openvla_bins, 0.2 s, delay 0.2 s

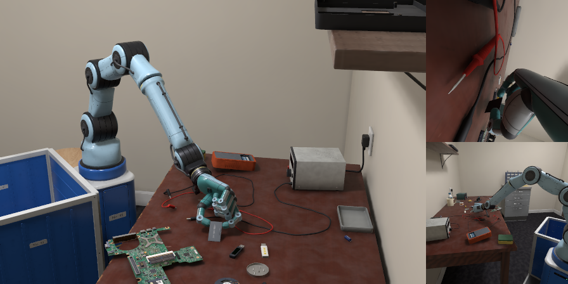R 8 242 1445, -17 75 -64, 98 7 -17, 18, tips 20 31 128, 20 80 130, 8 53 77, -11 50 68, -26 49 62. Camera 769, 0 -93 -36

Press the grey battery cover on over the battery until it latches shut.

128 128 128 128 128 128 61 128 129 127 128 128 128 128 127 131 128 127 132 129 127 132
